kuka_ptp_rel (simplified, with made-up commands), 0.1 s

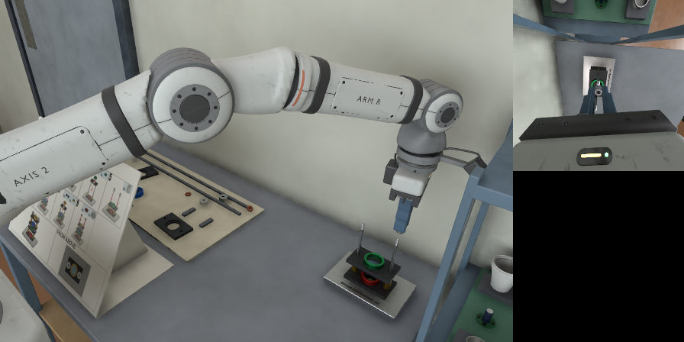R joints 32 64 41 0 76 49, 693 -388 192, 0 0 -100, -99 -17 0, 13. Torso joints 558. Base. Camera 93 -557 629, 65 57 -51, 66 -75 0

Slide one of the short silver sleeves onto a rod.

PTP_REL {A1 -0.01, A2 0.27, A3 0.26, A4 0.00, A5 -0.52, A6 0.01}
GRIP(0.0)
